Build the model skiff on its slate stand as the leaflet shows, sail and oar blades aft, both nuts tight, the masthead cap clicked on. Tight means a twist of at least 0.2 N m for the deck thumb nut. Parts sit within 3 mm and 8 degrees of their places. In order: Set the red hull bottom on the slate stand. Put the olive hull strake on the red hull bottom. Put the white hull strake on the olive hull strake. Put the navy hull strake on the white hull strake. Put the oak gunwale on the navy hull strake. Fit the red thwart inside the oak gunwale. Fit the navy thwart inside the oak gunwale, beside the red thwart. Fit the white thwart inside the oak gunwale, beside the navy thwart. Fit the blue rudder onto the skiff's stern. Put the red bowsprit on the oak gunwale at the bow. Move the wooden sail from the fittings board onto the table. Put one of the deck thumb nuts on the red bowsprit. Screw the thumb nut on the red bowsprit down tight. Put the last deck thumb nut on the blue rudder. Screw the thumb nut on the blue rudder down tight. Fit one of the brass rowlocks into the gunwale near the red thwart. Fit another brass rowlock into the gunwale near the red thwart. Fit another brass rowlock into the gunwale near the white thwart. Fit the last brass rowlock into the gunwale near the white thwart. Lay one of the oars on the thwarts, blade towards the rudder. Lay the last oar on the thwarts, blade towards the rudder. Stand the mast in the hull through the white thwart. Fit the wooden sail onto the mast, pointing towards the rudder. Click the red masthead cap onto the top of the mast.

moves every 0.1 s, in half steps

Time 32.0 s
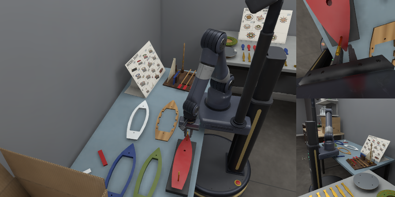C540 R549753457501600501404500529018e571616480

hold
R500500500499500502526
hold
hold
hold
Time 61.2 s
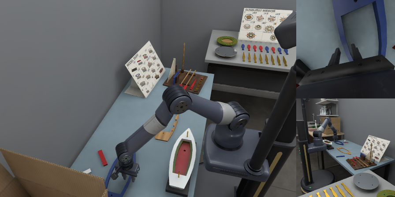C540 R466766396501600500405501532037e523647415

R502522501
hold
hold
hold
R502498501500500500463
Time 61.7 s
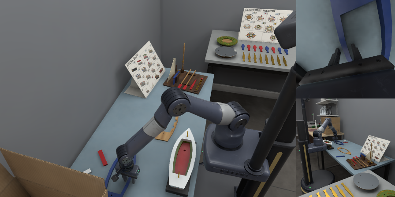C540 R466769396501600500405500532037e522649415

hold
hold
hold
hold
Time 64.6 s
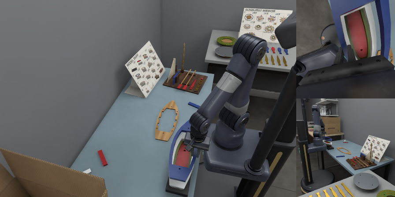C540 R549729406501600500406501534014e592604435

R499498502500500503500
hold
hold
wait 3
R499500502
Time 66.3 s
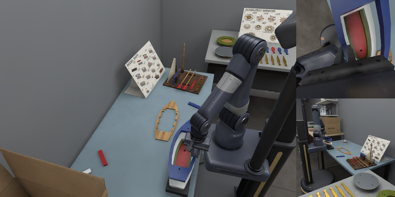C540 R548730406499600501406499534014e592604435

R500508500
R499508502
R500512503
R500516503
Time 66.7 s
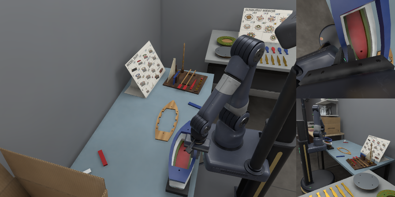C540 R548733406499600501406499534014e589605433

R500518500
R500518500
R500518500
R500518503
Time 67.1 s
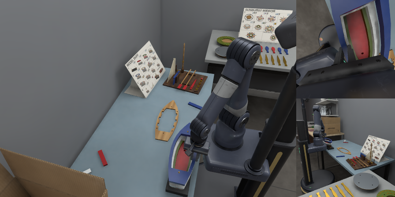C540 R548737406499600501406498534015e585605430

hold
R500506503
hold
hold
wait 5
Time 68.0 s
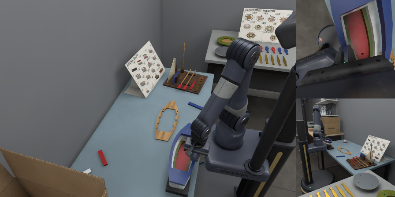C540 R548738406498600501406497534015e584606429

R500498503498500493500
R500494503496500489500
hold
hold
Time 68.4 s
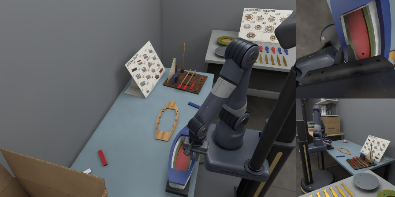C540 R548737406503600500406503534014e583606430

R502498501
R503500503
R500504503
R500508503
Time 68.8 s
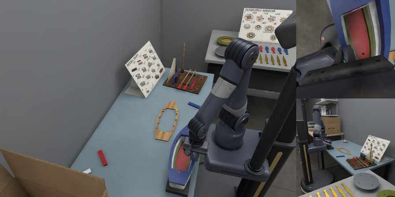C540 R548738406502600500406502534014e583606429

hold
R502500501
hold
hold
R500510500502500504500
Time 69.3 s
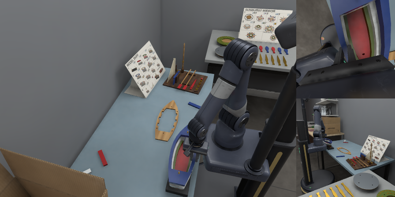C540 R548739406502600500406502534014e582606429

R500520500502500507500
R500520500
R500514503
R500508503
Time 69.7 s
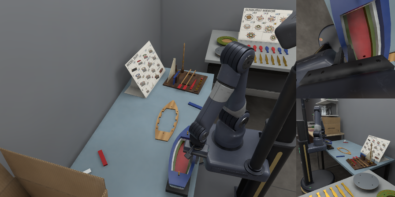C540 R548743406500600501406500534014e578607426

hold
R500500500
R500500500500500500500
hold
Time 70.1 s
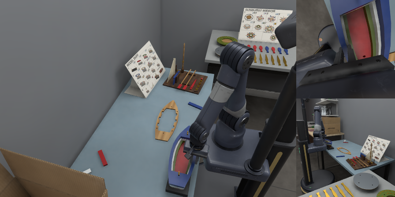C540 R548743406499600501406499534014e578607425

hold
R500500500500500500526
hold
hold
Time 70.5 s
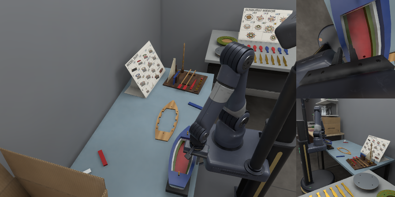C540 R548743406499600501406499534027e578607425

hold
hold
hold
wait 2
R500478503
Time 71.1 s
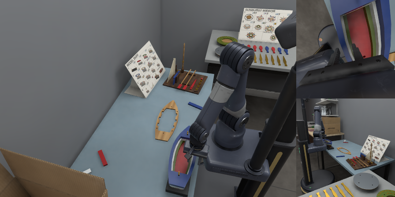C540 R548743406499600501406499534040e578607425

R499456507
R485442529
R469440555
R454462581
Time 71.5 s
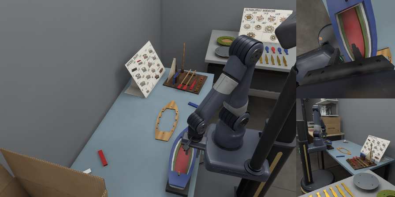C540 R545732412499600501406499534040e589605434

R445490603
R445508613501498498500
R449512617
R458514619
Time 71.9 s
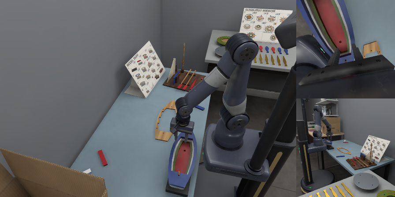C540 R533731435500600500406500533040e584605438

R467514622
R480514625
R494514627
R507514627501498498500
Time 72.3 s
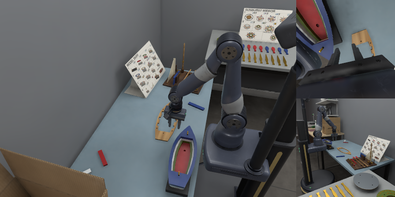C540 R528734461500600499406500533040e576607446

R516518625
R523532615
R523548602
R519566579
